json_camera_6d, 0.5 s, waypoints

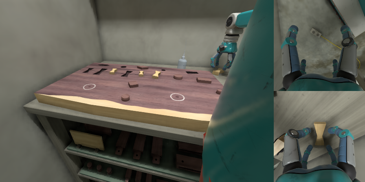R 472 -141 629, 2 87 50, 12 -50 86, 62, tips 0 -38 123, 38 0 123, 0 38 123, -38 0 123. L -205 775 -18, 0 86 50, 62 -40 68, 126, tips 0 73 123, 73 0 123, 0 -73 123, -73 0 123. Base. Head -52 30. Camera 1040, 0 -86 -50
{"right": {"position": [0.472, -0.141, 0.629], "rotation": [-0.992, -0.048, 0.115, 0.124, -0.499, 0.858], "gripper": 0.062, "thumb": [0.000, -0.038, 0.123], "index": [0.038, 0.000, 0.123], "middle": [0.000, 0.038, 0.123], "ring": [-0.038, 0.000, 0.123]}, "left": {"position": [-0.205, 0.775, -0.018], "rotation": [-0.787, -0.310, 0.533, 0.617, -0.397, 0.680], "gripper": 0.126, "thumb": [0.000, 0.073, 0.123], "index": [0.073, 0.000, 0.123], "middle": [0.000, -0.073, 0.123], "ring": [-0.073, 0.000, 0.123]}, "base": [0.000, 0.000, 0.000], "head": [-0.909, 0.527]}

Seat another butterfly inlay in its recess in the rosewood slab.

{"right": {"position": [0.471, -0.128, 0.638], "rotation": [-0.991, -0.052, 0.123, 0.133, -0.499, 0.856], "gripper": 0.054, "thumb": [0.000, -0.033, 0.123], "index": [0.034, 0.000, 0.123], "middle": [0.000, 0.034, 0.123], "ring": [-0.034, 0.000, 0.123]}, "left": {"position": [-0.205, 0.775, -0.018], "rotation": [-0.787, -0.311, 0.533, 0.617, -0.397, 0.680], "gripper": 0.126, "thumb": [0.000, 0.073, 0.123], "index": [0.073, 0.000, 0.123], "middle": [0.000, -0.073, 0.123], "ring": [-0.073, 0.000, 0.123]}, "base": [0.000, 0.000, 0.000], "head": [-0.908, 0.527]}
